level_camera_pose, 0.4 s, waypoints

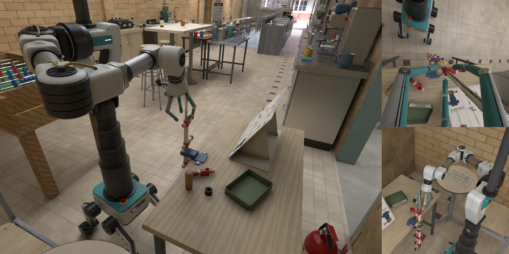R -28 438 849, 10 93 34, 76 -29 58, 43, tips 0 -28 200, 24 14 199, -24 14 200. Base. Camera 661, 1 50 86, 100 -2 0
R493610462510593534576471558043t500500500i500500500m500500500 B500500500

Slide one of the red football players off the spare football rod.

R497618466510593534574470561044i501500501
